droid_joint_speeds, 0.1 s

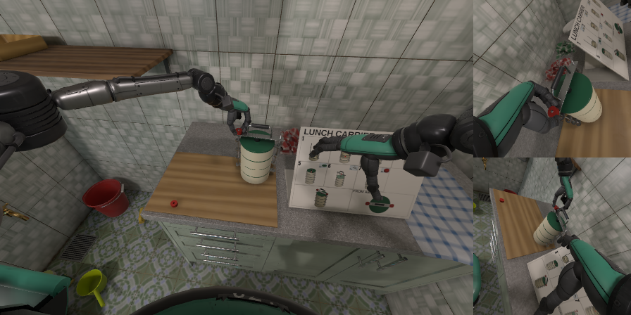R joints 140 80 -140 133 -90 48 -172, 377 -198 1182, 0 0 -100, 73 68 0, 96, tips 15 -33 109, 21 126 110, 3 127 111, -13 127 108, -30 122 87. L joints 92 37 -99 81 98 -44 -5, 578 74 1142, 1 -4 -100, -68 74 -4, 19, tips 15 -31 124, 23 -64 125, 6 -66 126, -10 -42 60, -21 -41 54. Torso joints 443. Base. Head 8 45. Camera 82 12 1505, 70 10 -71, 14 -99 0

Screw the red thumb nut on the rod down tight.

[0.00, -0.01, 0.00, 0.00, 0.00, -0.01, 0.01, 0.00, 0.000, 0.000, 0.000, 0.000, 0.000, 0.000, 0.000, 0.000, 0.000, 0.000, 0.000, 0.000, 0.000, 0.000, 0.000, 0.00, 0.00, 0.00, 0.00, 0.00, 0.00, -0.01, 0.78, 0.005, 0.036, 0.005, 0.000, -0.018, 0.001, 0.000, -0.035, 0.005, 0.000, 0.000, 0.000, 0.000, 0.000, 0.000, 0.000, 0.000, 0.000, 0.00, 0.00, 0.00]
